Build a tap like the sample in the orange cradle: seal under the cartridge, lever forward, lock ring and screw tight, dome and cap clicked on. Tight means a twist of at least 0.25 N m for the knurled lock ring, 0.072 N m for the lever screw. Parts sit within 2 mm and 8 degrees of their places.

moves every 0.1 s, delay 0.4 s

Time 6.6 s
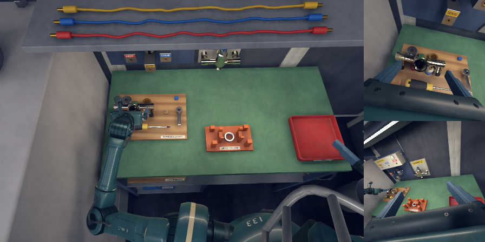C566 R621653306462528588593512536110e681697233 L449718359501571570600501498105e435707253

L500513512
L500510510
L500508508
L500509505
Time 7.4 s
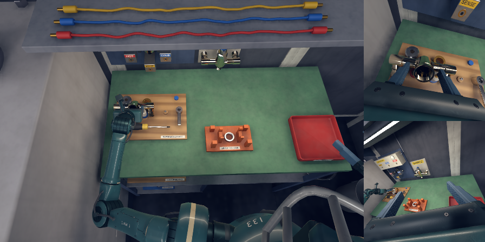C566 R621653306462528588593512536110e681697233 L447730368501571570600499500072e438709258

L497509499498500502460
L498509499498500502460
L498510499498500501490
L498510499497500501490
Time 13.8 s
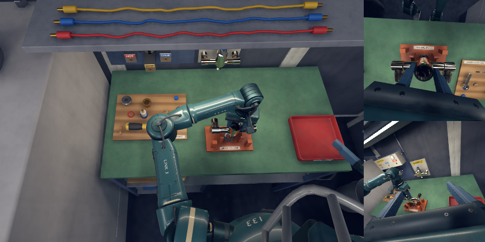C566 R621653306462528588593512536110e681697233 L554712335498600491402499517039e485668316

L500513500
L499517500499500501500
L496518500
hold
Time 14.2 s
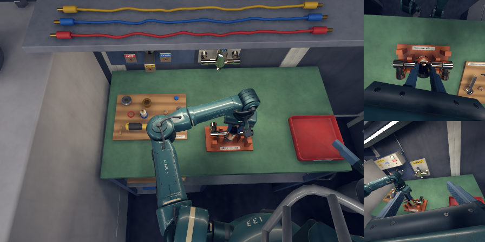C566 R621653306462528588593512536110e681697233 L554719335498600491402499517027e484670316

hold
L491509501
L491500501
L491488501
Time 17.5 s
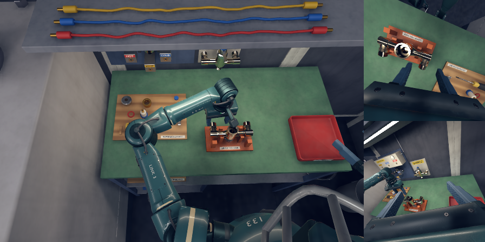C566 R621653306462528588593512536110e681697233 L533711341501600491402500481057e469667311

L441512516501464502500
L440513516501464502500e479500479
L441512515501464502500e483497482
L439512515501463502500
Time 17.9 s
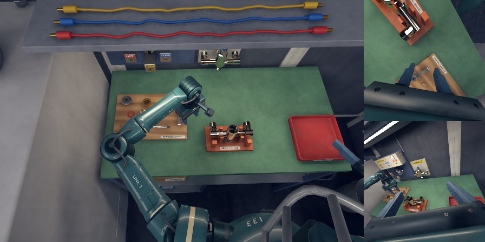C566 R621653306462528588593512536110e681697233 L507716348504600495426500432048e451669301

L440512515501464502500
L440513514500465502500
L441514514500465502500
L445518513500468502500
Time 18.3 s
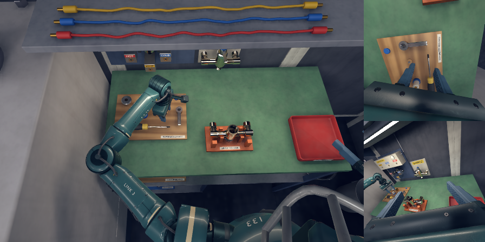C566 R621653306462528588593512536110e681697233 L481721355503600498474499404048e442669292

L449521512501472502500
L462519508500480502500
L476514506500488501500
L489508503500495501500
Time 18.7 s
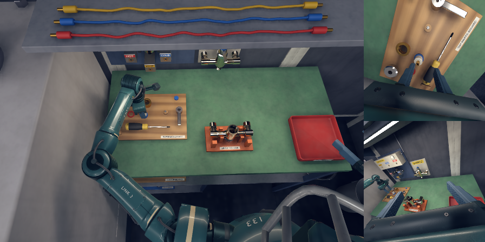C566 R621653306462528588593512536110e681697233 L456727362502600500527499404048e439670289

hold
L500500501
hold
hold
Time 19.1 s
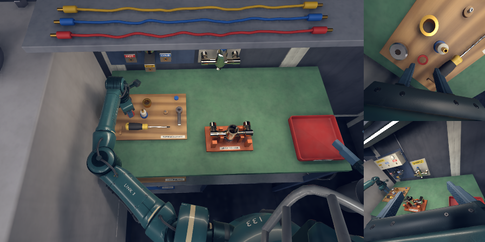C566 R621653306462528588593512536110e681697233 L441735366501600499552499415048e441673291

L502509502
L503517503
L503521503
L502519503
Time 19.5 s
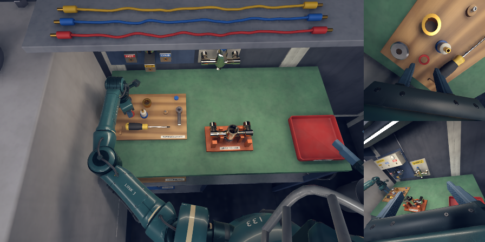C566 R621653306462528588593512536110e681697233 L440735366500600500552500414048e442673291

L502516502
L501512501
L501507500
hold
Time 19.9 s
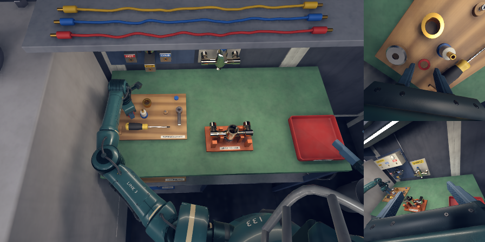C566 R621653306462528588593512536110e681697233 L442742367500600500552500414048e443676293

hold
L500501500500500500496
hold
L500501500500500500496
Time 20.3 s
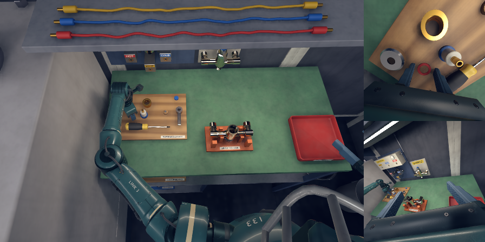C566 R621653306462528588593512536110e681697233 L442746368500600500552500414048e445678294

L500501500500500500496
hold
L499500500500500500496
hold
L500500500500500500496
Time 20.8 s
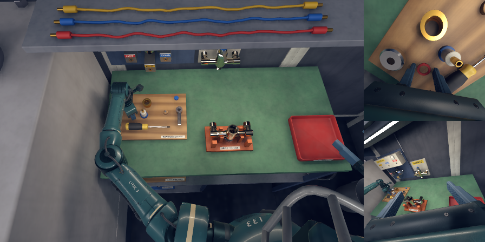C566 R621653306462528588593512536110e681697233 L442746368500600500552500414043e445678294

hold
L500501500500500500496
hold
hold
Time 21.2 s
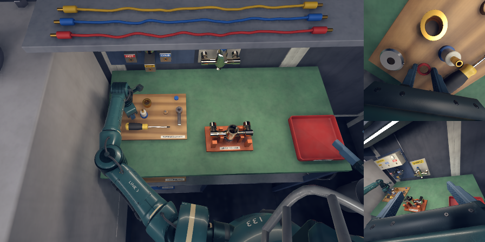C566 R621653306462528588593512536110e681697233 L442746368500600500552500414035e445678294

L500499501
L500492501
L500484500
L500474500
L501467500
L506468499
L512472497
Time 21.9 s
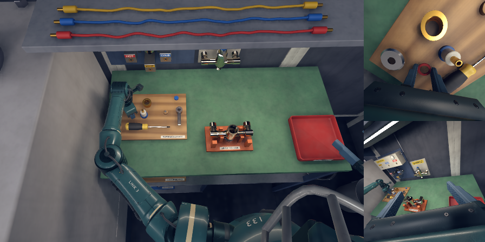C566 R621653306462528588593512536110e681697233 L442745368500600500552500414033e445677294

L514482496
L512492497
L508498498
hold
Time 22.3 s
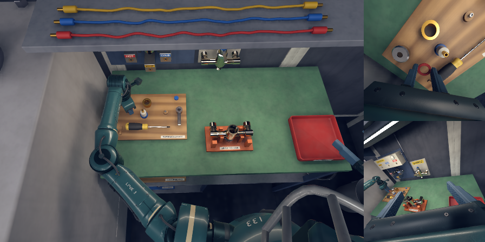C566 R621653306462528588593512536110e681697233 L443732368500600500552500414033e443673292

hold
hold
L514498497500493500500
L529495492500486500500
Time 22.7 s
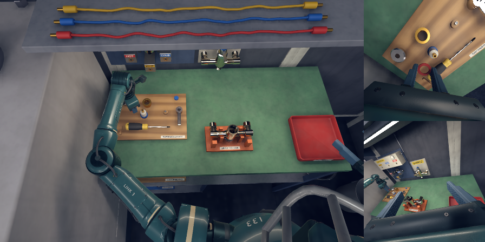C566 R621653306462528588593512536110e681697233 L448727366500600500552500414033e441671291

L542491488500481500500
L551489485500477499500e498493499
L556488484500475499500e501493502
L556488484500475499500
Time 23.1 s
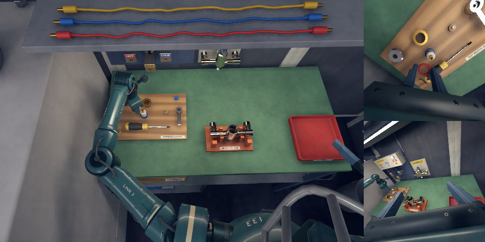C566 R621653306462528588593512536110e681697233 L452727365500600500558500418033e441671291

L556488484500475500500
L557488483499474500500
L556489484499474499500
L556489484499474499500
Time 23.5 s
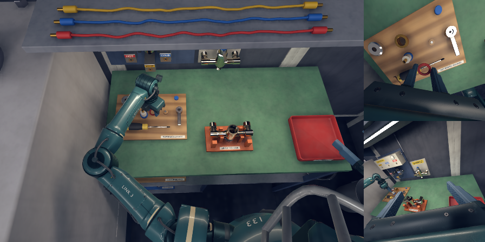C566 R621653306462528588593512536110e681697233 L474722358500600500582500442033e440669290

L556489484500476499500
L556490484500477500500
L556492483500479500500
L557494483499481500500e532495523
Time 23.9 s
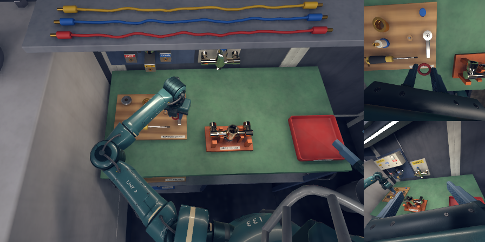C566 R621653306462528588593512536110e681697233 L498717350500600500597500477033e445669295

L557496483499484499500
L556497484500486499500
L554498484500488500500
L550499485500491500500
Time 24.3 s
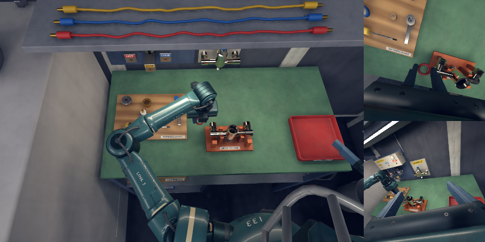C566 R621653306462528588593512536110e681697233 L522713342500600500600500510033e455668304

L540500488500493500500
L527500492500495499500
L513500496
hold
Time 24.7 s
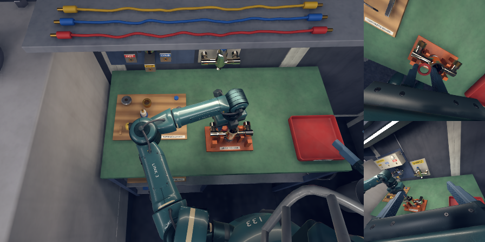C566 R621653306462528588593512536110e682697233 L546712334499600500596501529033e472667313

hold
L500500500
L500501501
L497506508
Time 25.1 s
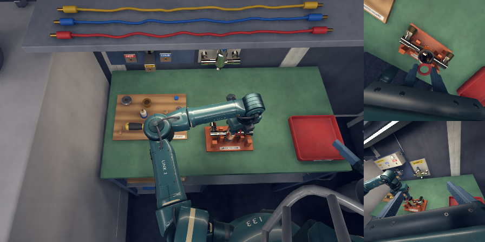C566 R621653306462528588593512536110e682697233 L556712331500600500594500535033e482667316

L494510514
L495512512
L497512507
L499511503
L499509501
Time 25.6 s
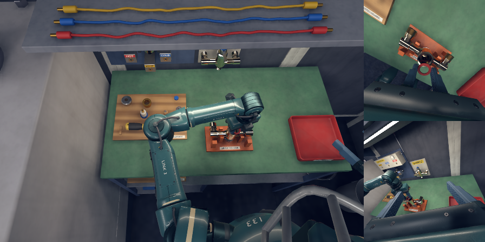C566 R621653306462528588593512536110e682697233 L555713333500600500594500535033e482667316

L500505500
hold
hold
hold
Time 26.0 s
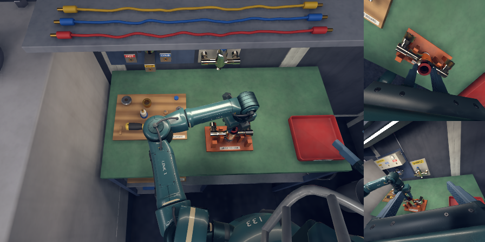C566 R621653306462528588593512536110e682697233 L554718336500600500594500535033e482670315

L500500500500500500514
L500500500500500500509
hold
hold
hold
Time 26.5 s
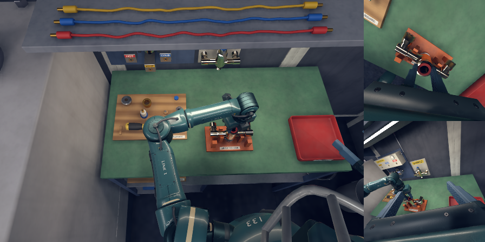C566 R621653306462528588593512536110e682697233 L554719336500600500594500535033e481670315

hold
L500495500
L497491501
L484486504503498501500
L467485508507497503500
L452491513510495505500
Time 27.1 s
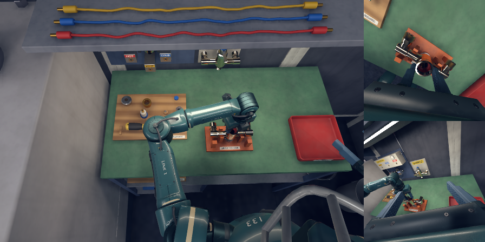C566 R621653306462528588593512536110e682697233 L554719336500600500594500535042e481670315

L442500515512494506500
L438507516513493507500
L437510516514493508500
L438511516515493509500e464500475
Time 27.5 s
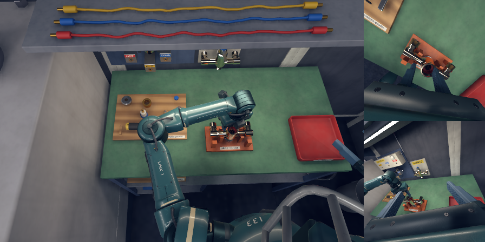C566 R621653306462528588593512536110e682697233 L547714338498600505593500537042e476667314

L438511516515492510500e468500475
L438511515515492510500e471503474
L437512515515492510500e474505474
L438511515514492511500
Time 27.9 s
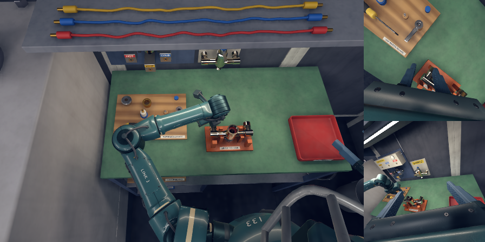C566 R621653306462528588593512536110e682697233 L521716346488596524589500546042e458667305

L439510514513493511500
L441510513512494510500
L447509512510495508500
L460508509507496506500
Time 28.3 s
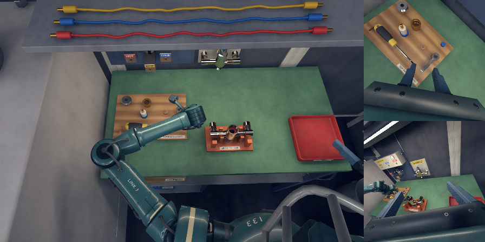C566 R621653306462528588593512536110e681697233 L494721353471586543583500556042e444668294

L473506505504497504500
L487503502
L495501501
hold
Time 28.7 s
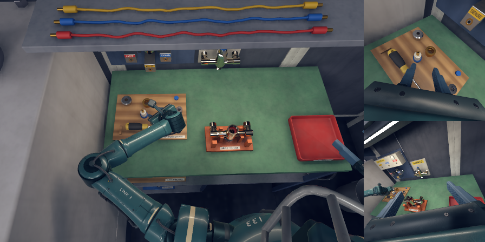C566 R621653306462528588593512536110e682697233 L472725359457573553577500563042e436671284

hold
L496509504
L492518509
L491521511e504502506
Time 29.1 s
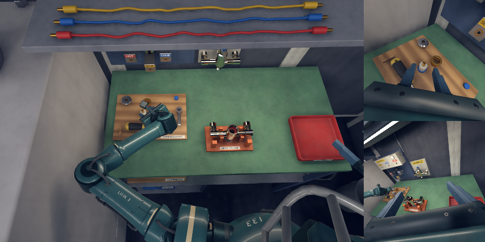C566 R621653306462528588593512536110e682697233 L462727361452568555575500566042e434671282

L491519510
L493515508
L495512505
L497506503
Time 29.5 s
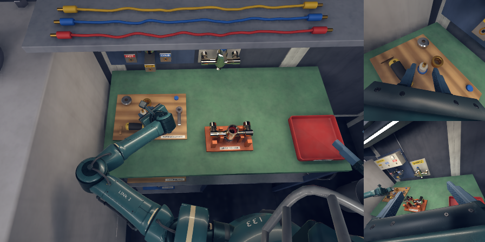C566 R621653306462528588593512536110e682697233 L460731363452569555575500566042e435672282

hold
hold
L500500500500500501460
L499500500500500501460
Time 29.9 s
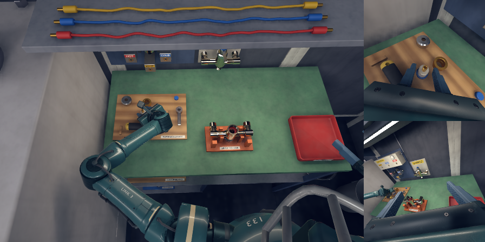C566 R621653306462528588593512536110e681697233 L457738367452569555575500566042e436673284

L500500500500500500462
hold
hold
hold
